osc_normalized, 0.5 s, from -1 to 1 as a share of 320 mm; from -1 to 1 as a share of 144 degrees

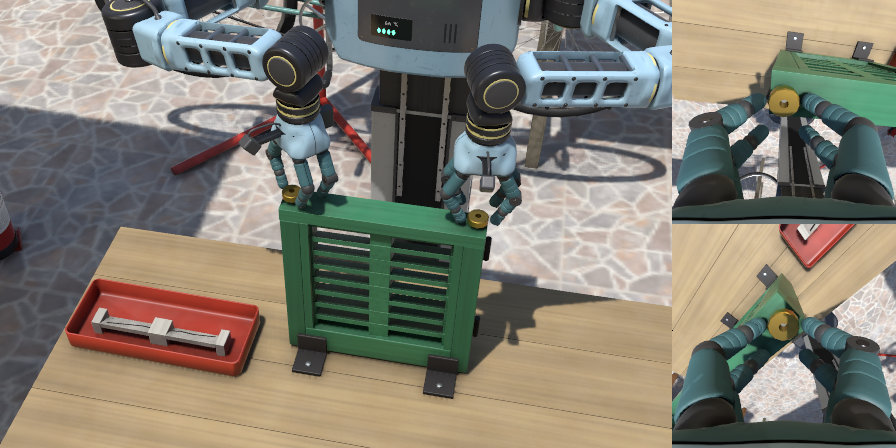R 417 -120 1103, 0 0 -100, -69 -72 0, 33, tips 18 -24 131, 19 25 131, -19 24 131, -19 -24 131. L 411 138 1103, 0 0 -100, 11 -99 0, 33, tips 19 25 131, 19 -25 131, -19 -24 131, -19 24 131. Base. Camera 1379 158 1987, -70 -17 -69, -22 98 -2

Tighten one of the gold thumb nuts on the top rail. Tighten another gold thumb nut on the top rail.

[0.002, -0.059, 0.000, 0.001, 0.000, 0.436, 0.42, 0.000, 0.000, 0.000, 0.000, 0.000, 0.000, 0.000, 0.000, 0.000, 0.000, 0.000, 0.000, 0.048, -0.038, 0.001, 0.000, 0.001, 0.436, 0.41, 0.000, 0.000, 0.000, 0.000, 0.000, 0.000, 0.000, 0.000, 0.000, 0.000, 0.000, 0.000, 0.000, 0.000, 0.000]
